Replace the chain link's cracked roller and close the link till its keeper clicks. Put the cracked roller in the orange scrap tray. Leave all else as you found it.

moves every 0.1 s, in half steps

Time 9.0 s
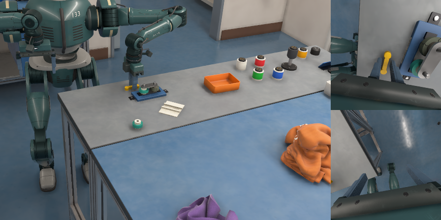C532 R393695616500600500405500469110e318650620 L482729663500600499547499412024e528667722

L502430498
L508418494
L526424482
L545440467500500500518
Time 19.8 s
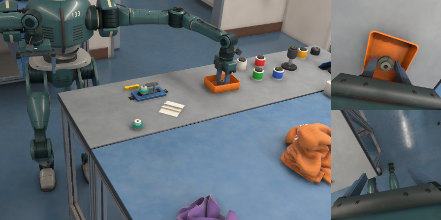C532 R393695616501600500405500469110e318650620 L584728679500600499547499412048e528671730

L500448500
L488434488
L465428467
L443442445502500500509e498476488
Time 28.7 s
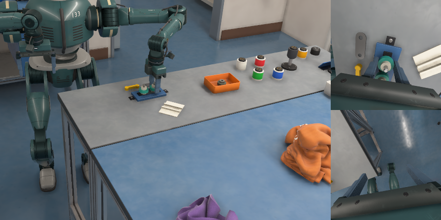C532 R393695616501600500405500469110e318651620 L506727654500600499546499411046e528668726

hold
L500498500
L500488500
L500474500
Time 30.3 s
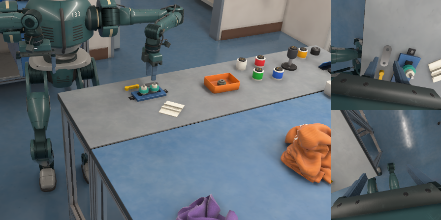C532 R393695616501600500405500469110e318651620 L502723673500600499546499411042e526675745

hold
L500502500
hold
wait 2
L500508500
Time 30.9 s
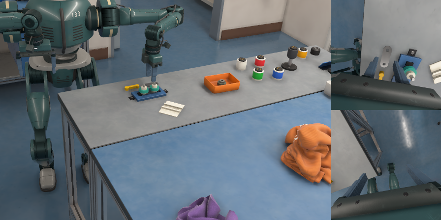C532 R393695616501600500405500469110e318651620 L502724673500600499546499411042e526675745

L500518500
L500528500500498500500
L500534500
L500530500
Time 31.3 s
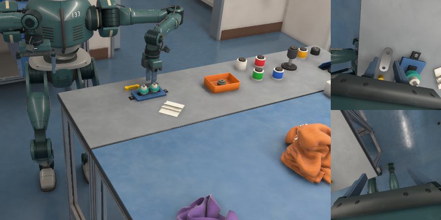C532 R393695616501600500405500469110e318651620 L502730673500600499547499412042e526675745

L500522500
hold
L500504500
hold
L500500500500500498460
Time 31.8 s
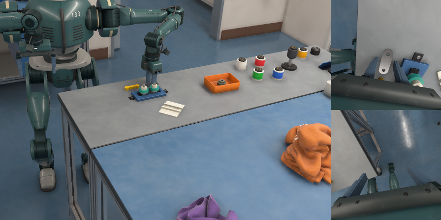C532 R393695616501600500405500469110e318651620 L502732673500600499547499412042e526675745

L500500500500500498460
L500500500500500500463
hold
hold
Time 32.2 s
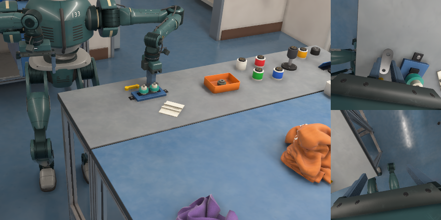C532 R393695616501600500405500469110e318651620 L502732673501600499547499412026e526675745

hold
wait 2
L500486500
L500470498
L500438496
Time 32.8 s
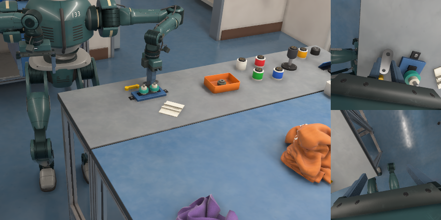C532 R393695616501600500405500469110e318651620 L502728673501600499547499412026e526675745

L500414490
L497416462
L495436434502502500500e511456422
L494466416e506448410
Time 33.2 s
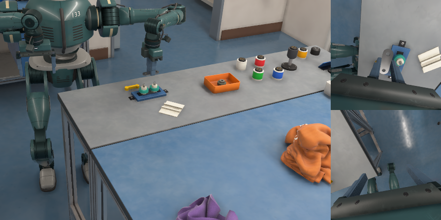C532 R393694616500600500405500469110e318650620 L501712664500600500546499411026e528670736

L495490418
L497510434
L497518454
L500516476
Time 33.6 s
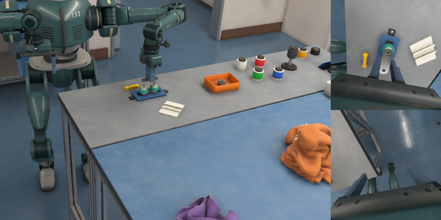C532 R393695616500600500405500469110e318650620 L501714651500600500546500411026e528663722

L500510494
L500506500
hold
hold
hold
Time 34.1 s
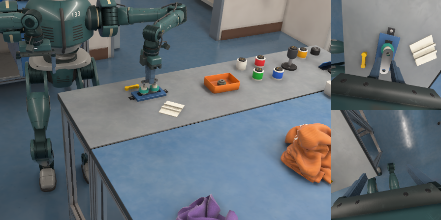C532 R393695616501600500405500469110e318650620 L501715651500600499546499411026e528664721

L500504502
L500510502
L500516502
L500518502
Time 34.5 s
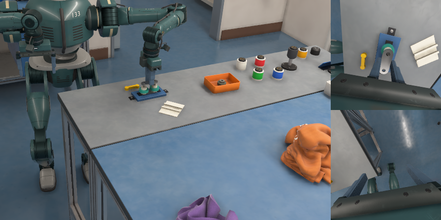C532 R393695616501600500405500469110e318650620 L501717651500600499546499411026e528664721

L500520500
L500520500
L500514500
hold
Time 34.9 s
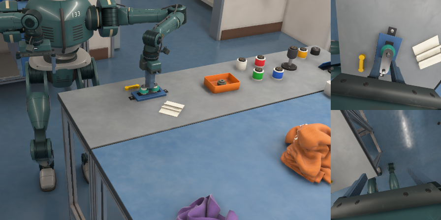C532 R393695616501600500405500469110e318650620 L501720651500600499546499411026e528665721

hold
L500500502500502500511
hold
L500500500
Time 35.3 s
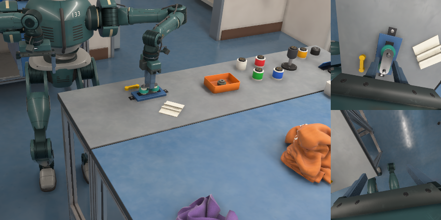C532 R393695616501600500405500469110e318650620 L501721651500600499546499411037e528666721

hold
L500498500
L500482500
L496464500
L482458510
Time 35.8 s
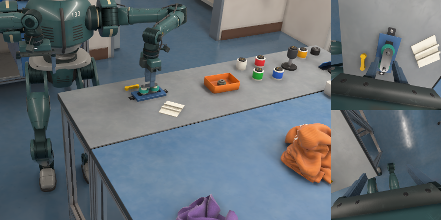C532 R393695616501600500405500469110e318650620 L501717651500600499546499411037e528665721

L464462523500498500491
L447478535
L435496541
L433522541
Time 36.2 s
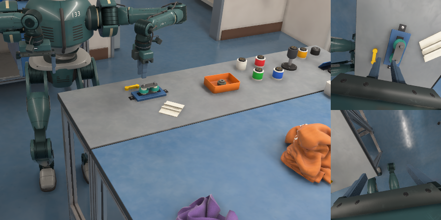C532 R393695616501600500405500469110e318650620 L490712658501600499546499411028e528664723

L441542537502500502500e500500498
L462548523
L484540510
L496528504
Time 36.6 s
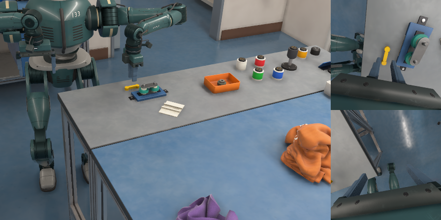C532 R393695616501600500405500469110e318651620 L482721663500600500546500411028e528665722

L500514500
L500506500
hold
L500502500
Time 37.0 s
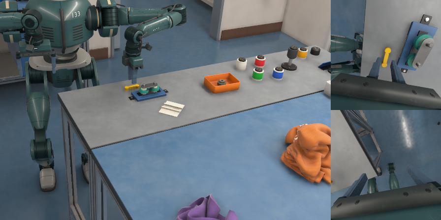C532 R393695616501600500405500469110e318651620 L482723663500600500546500411028e528665722

hold
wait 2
L500508500
L500518500
L500530500498500500500
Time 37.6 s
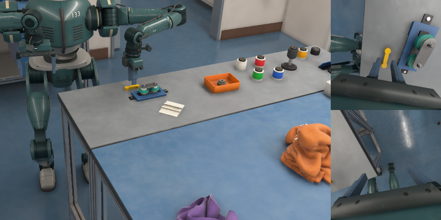C532 R393695616501600500405500469110e318651620 L482725663500600500546500411028e528666722

L500536500
L500530500
L500522500
hold
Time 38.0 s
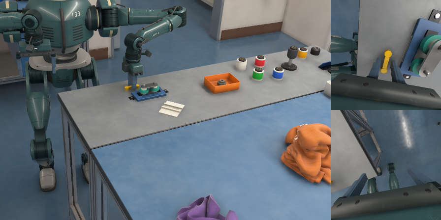C532 R393695616501600500405500469110e318651620 L482731663500600499547499411028e528668721

L500504500
hold
L500500500500498500472
hold
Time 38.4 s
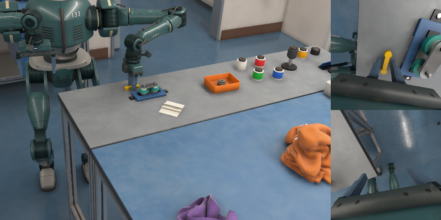C532 R393695616501600500405500469110e318651620 L482732663500600499547499412023e528668721

hold
hold
hold
hold
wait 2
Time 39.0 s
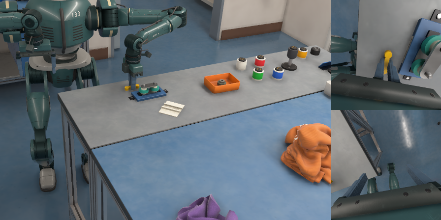C532 R393695616501600500405500469110e318651620 L482732663500600499547499412011e528668721

L500488500
L500470500
L500440498
L508416494
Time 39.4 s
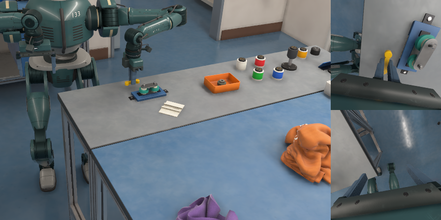C532 R393695616500600500405500469110e318651620 L482723662500600498547499412011e528666722

L532418479e496472504
L557436463502502500500e498478502
L571464455
L569490457
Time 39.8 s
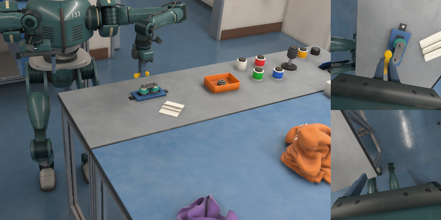C532 R393695616501600500405500469110e318651620 L494711655500600500546500411011e528663722

L555508465
L540518475
L520516486
L508512496
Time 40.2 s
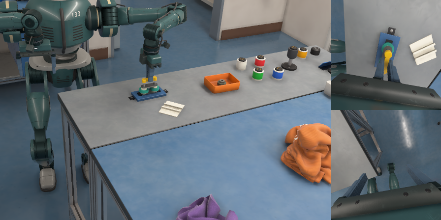C532 R393695616501600500405500469110e318651620 L501714651500600500546500411011e528663721

L502506500
hold
hold
L498506500
L498512500500502498500
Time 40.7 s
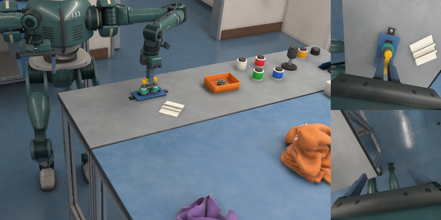C532 R393695616501600500405500469110e318651620 L501715651500600499546499411011e528664721

L500516500
L500518500500500500500
L500524500
L500532500
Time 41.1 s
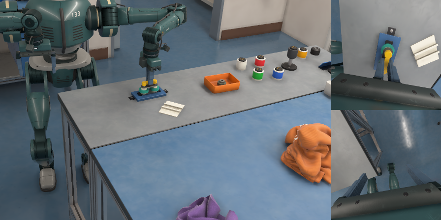C532 R393694616501600500405500469110e318650620 L501718651501600499546499411011e528665721

L498526500
L498528500
hold
hold
hold
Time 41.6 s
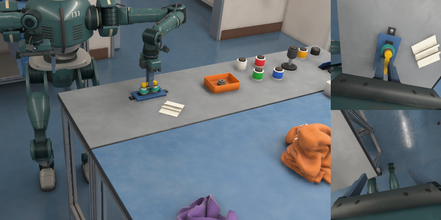C532 R393695616501600500405501469110e318651620 L501719651501600499546498411011e528665721

L498522500
L498512500
L498504500
L498498500
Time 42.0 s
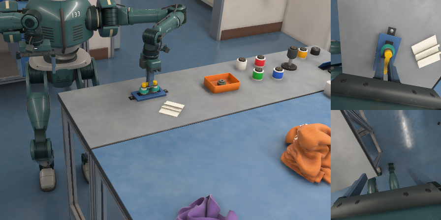C532 R393695616501600500405500469110e318651620 L501719651501600499546499411011e528665721

L498496500
hold
hold
L500500500500500500500
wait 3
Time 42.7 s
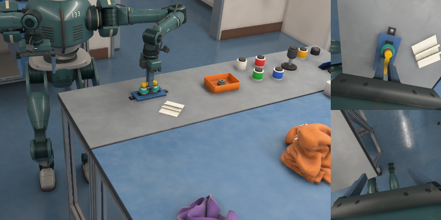C532 R393694616501600500405500469110e318650620 L501719651500600499546499411011e528665721

L500500500500500500513
hold
hold
hold
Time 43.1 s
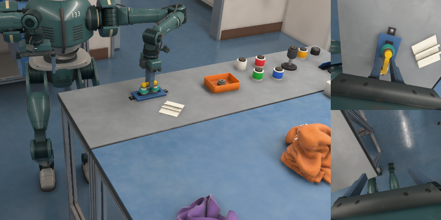C532 R393695616501600500405500469110e318650620 L501719651500600499546499411024e528665721

L500492500
L500470500
L496444502500500500540
L488416506500500500540
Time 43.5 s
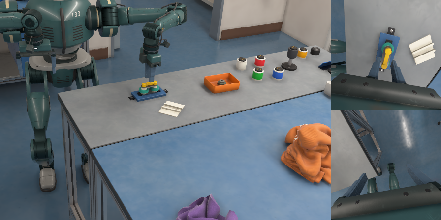C532 R393695616500600500405500469110e318651620 L500711651500600499546499411034e528664721

L474406514500500500540
L455412529500500500532
L445434535
L453456531
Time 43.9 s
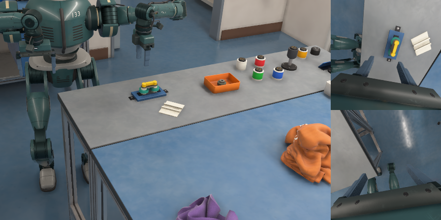C532 R393695616501600500405500469110e318651620 L491694657501600498546498411069e527659721

L468478521502500500500e496484498
L484492510e498488502
hold
hold
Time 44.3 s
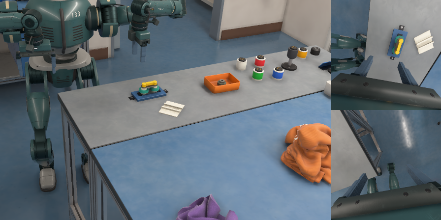C532 R393695616501600500405500469110e318651620 L488692659501600499546499411070e526657721

hold
hold
hold
hold
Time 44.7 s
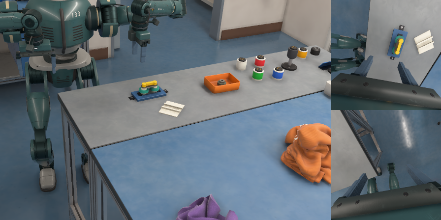C532 R393695616501600500405500469110e318651620 L488692659501600499546499411070e526657721

hold
hold
hold
hold
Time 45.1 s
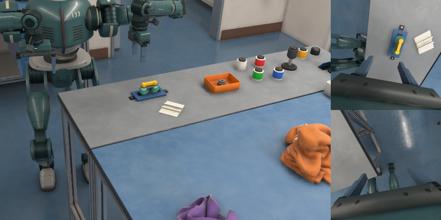C532 R393695616501600500405500469110e318651620 L488692659501600499546499411070e526657721

done
